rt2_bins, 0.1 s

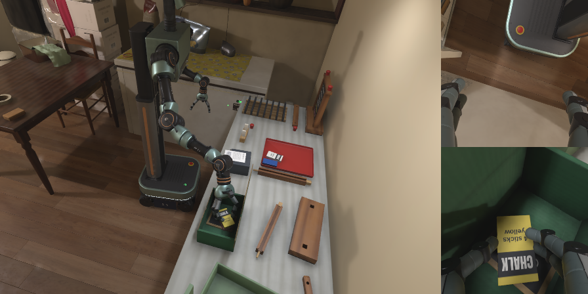R 478 -785 867, 19 -54 -82, -88 -47 10, 40, tips 0 -30 145, 12 22 145, -12 32 147. L 180 320 678, -9 -10 -99, -98 -18 11, 126, tips 0 75 145, 12 -74 147, -12 -74 147. Base. Camera 452 -1456 1831, -3 76 -65, 99 11 8

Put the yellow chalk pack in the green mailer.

0 128 128 128 128 128 128 204 128 128 128 128 128 128 128 128 128 128 128 128 128 128 128 0 128 128 128 128 128 128 128 128 128 128 128 128
